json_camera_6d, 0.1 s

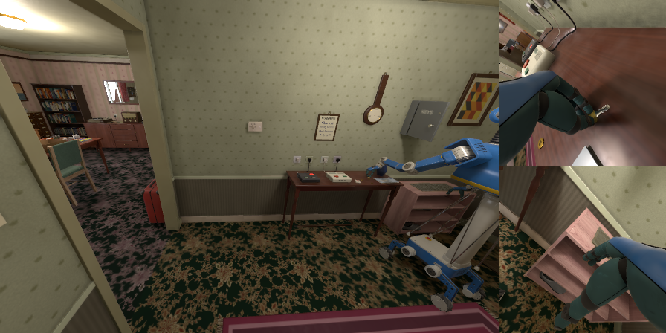R 2021 297 1641, 1 92 40, -3 -40 92, 96, tips 15 -12 123, 21 106 124, 4 106 125. L 1372 111 1913, -2 94 34, 99 7 -13, 1, tips 14 -37 124, 21 -55 126, 4 -52 124. Base. Camera 838, 3 -92 -40
{"right": {"position": [2.021, 0.297, 1.641], "rotation": [-0.999, 0.021, -0.027, -0.033, -0.401, 0.916], "gripper": 0.096, "thumb": [0.015, -0.012, 0.123], "index": [0.021, 0.106, 0.124], "middle": [0.004, 0.106, 0.125]}, "left": {"position": [1.372, 0.111, 1.913], "rotation": [0.148, -0.329, 0.933, 0.989, 0.066, -0.134], "gripper": 0.001, "thumb": [0.014, -0.037, 0.124], "index": [0.021, -0.055, 0.126], "middle": [0.004, -0.052, 0.124]}, "base": [0.000, 0.000, 0.000]}

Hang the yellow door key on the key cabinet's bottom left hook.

{"right": {"position": [2.021, 0.297, 1.642], "rotation": [-0.999, 0.021, -0.027, -0.033, -0.401, 0.916], "gripper": 0.096, "thumb": [0.015, -0.012, 0.123], "index": [0.021, 0.106, 0.124], "middle": [0.004, 0.106, 0.125]}, "left": {"position": [1.370, 0.113, 1.911], "rotation": [0.009, -0.336, 0.942, 1.000, 0.012, -0.006], "gripper": 0.000, "thumb": [0.016, -0.045, 0.122], "index": [0.021, -0.049, 0.124], "middle": [0.004, -0.052, 0.124]}, "base": [0.000, 0.000, 0.000]}
